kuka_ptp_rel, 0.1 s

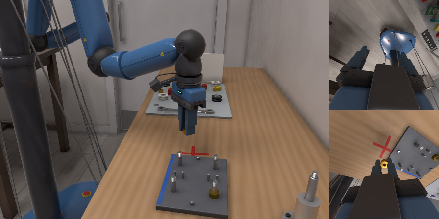R joints 64 8 103 0 -111 -63, 258 -569 84, 0 1 -100, 0 -100 -1, 21. L joints 10 -24 134 0 -111 -10, 276 250 87, 0 0 -100, 0 -100 0, 94. Torso joints 777. Base. Camera -118 -1153 427, 43 82 -38, 89 -47 0

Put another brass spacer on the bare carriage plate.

R: PTP_REL {A1 3.38, A2 2.13, A3 -2.88, A4 0.00, A5 0.75, A6 -3.38}
R: GRIP(0.0)
